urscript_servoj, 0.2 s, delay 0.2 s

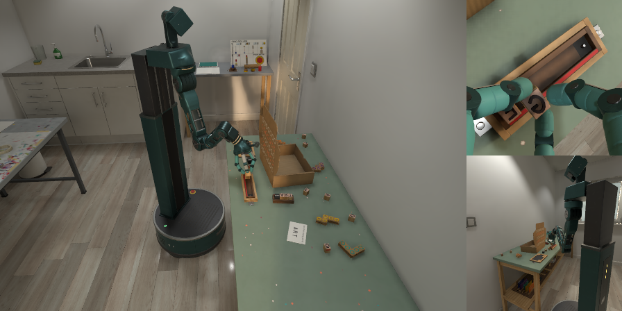R joints 26 15 121 32 -97 103, 510 -172 84, 41 -36 -84, -61 -79 5, 20, tips 0 -21 152, 10 6 148, -19 11 152. Torso joints 605. Base. Camera 886 -1236 929, -33 77 -55, 92 39 -1
servoj([0.4581, 0.2541, 2.1198, 0.5516, -1.6920, 1.8059])
rq_move(220)
set_thumb([0.000, -0.021, 0.152])
set_index([0.010, 0.006, 0.148])
set_middle([-0.019, 0.011, 0.152])
set_torso([0.605])
set_base([0.000, 0.000, 0.0000])

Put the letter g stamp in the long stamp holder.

servoj([0.4557, 0.2561, 2.1003, 0.5483, -1.6851, 1.8170])
rq_move(246)
set_thumb([0.000, -0.015, 0.149])
set_index([0.010, 0.005, 0.147])
set_middle([-0.010, 0.004, 0.148])
set_base([0.000, 0.000, -0.0003])
